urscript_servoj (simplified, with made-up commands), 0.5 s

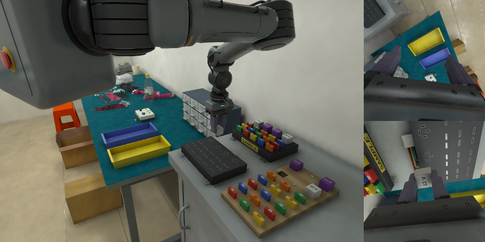R joints 86 28 -111 88 -68 -2 85, 503 -164 111, 0 0 -100, -91 42 0, 31. L joints 149 41 -121 139 -65 36 -152, 320 184 416, 0 0 -100, -42 91 0, 94. Torso joints 725. Base. Camera -226 -577 550, 69 57 -44, 62 -78 -3
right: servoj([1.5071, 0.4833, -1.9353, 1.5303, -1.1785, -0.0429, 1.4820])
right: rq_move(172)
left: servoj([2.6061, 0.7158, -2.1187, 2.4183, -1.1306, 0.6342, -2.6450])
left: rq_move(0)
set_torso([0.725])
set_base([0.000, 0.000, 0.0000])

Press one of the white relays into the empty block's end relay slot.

right: servoj([1.4405, 0.3823, -1.9350, 1.4290, -1.1477, -0.0650, 1.4873])
right: rq_move(254)
left: servoj([2.6059, 0.7170, -2.1189, 2.4186, -1.1302, 0.6336, -2.6453])
set_base([0.000, 0.000, 0.0001])
